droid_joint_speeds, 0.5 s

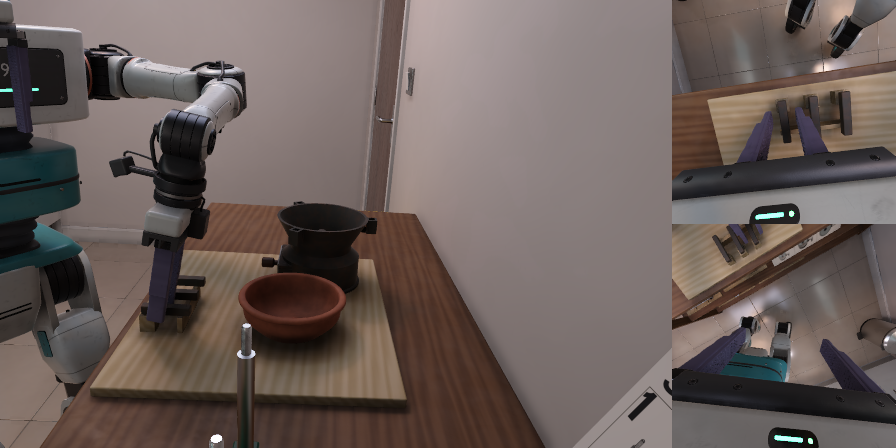R joints 125 36 -83 120 -51 98 -91, 283 -114 298, 0 0 -100, 0 -100 0, 128. L joints 90 10 -97 67 -77 83 -89, 503 13 55, -14 -10 -99, -58 81 0, 38. Torso joints 373. Base. Camera 1084 -424 436, -51 79 -32, 83 56 7

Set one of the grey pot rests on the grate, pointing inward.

[0.00, 0.00, 0.00, 0.00, 0.00, 0.00, 0.00, 0.00, 0.00, 0.00, 0.00, 0.00, 0.00, 0.00, 0.00, 0.99, 0.000, 0.000, 0.000, 0.000]
